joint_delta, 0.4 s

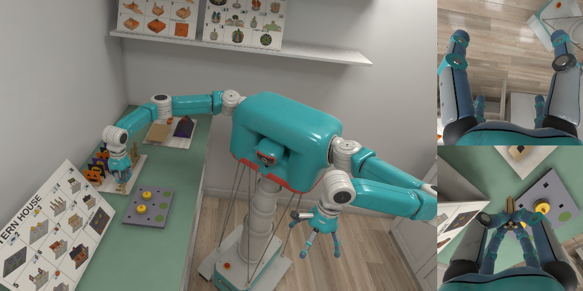R joints 71 58 -61 65 -94 91 74, 569 -398 140, 0 1 -100, -59 81 0, 7, tips 0 -9 123, 10 0 122, 0 11 123, -10 0 123. L joints 79 83 -58 118 -74 97 -35, 385 327 264, 0 0 -100, 0 -100 0, 126, tips 0 73 123, 73 0 123, 0 -73 123, -73 0 123. Torso joints 458. Base. Camera 996 384 934, -66 -48 -58, -64 76 10

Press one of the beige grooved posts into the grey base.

R555374480406479502538493t500529476i464500464m500461463r537500464 L500500500500500500501500 B500500500
